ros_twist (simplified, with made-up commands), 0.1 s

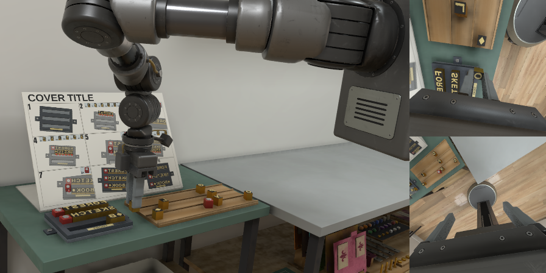R 317 6 451, 0 0 -100, 0 -100 0, 110. L 398 478 67, 0 0 -100, -98 -22 0, 20. Camera -509 710 430, 90 -39 -21, -37 -92 10

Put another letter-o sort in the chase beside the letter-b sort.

right_twist: {linear: {x: 0.000, y: 0.000, z: 0.000}, angular: {x: 0.00, y: 0.00, z: 0.00}}
right_gripper: {position: 0.110}
left_twist: {linear: {x: -0.012, y: 0.181, z: -0.027}, angular: {x: 0.00, y: 0.01, z: 0.26}}
left_gripper: {position: 0.000}
